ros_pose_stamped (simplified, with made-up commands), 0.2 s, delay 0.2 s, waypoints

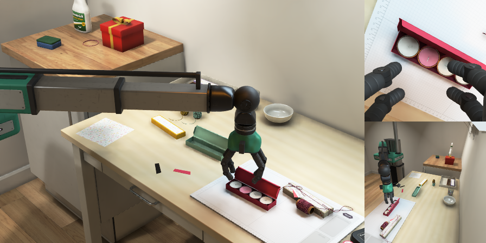R 749 599 846, 0 0 -100, 85 53 0, 53, tips 18 -35 147, 18 34 147, -18 35 146, -18 -35 146. Camera 1644 -443 1790, -65 58 -49, 68 73 -2
pose: {position: {x: 0.7489, y: 0.5987, z: 0.8461}, orientation: {x: -0.487, y: -0.874, z: 0.000, w: 0.002}}
gripper: {position: 0.0534}
thumb: {thumb_x: 0.0184, thumb_y: -0.0351, thumb_z: 0.1465}
index: {index_x: 0.0184, index_y: 0.0343, index_z: 0.1467}
middle: {middle_x: -0.0184, middle_y: 0.0348, middle_z: 0.1465}
ring: {ring_x: -0.0184, ring_y: -0.0348, ring_z: 0.1465}

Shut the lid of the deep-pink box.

pose: {position: {x: 0.7551, y: 0.6087, z: 0.8462}, orientation: {x: -0.260, y: -0.966, z: 0.000, w: 0.001}}
gripper: {position: 0.0539}
thumb: {thumb_x: 0.0184, thumb_y: -0.0344, thumb_z: 0.1465}
index: {index_x: 0.0184, index_y: 0.0342, index_z: 0.1467}
middle: {middle_x: -0.0184, middle_y: 0.0344, middle_z: 0.1465}
ring: {ring_x: -0.0184, ring_y: -0.0344, ring_z: 0.1465}
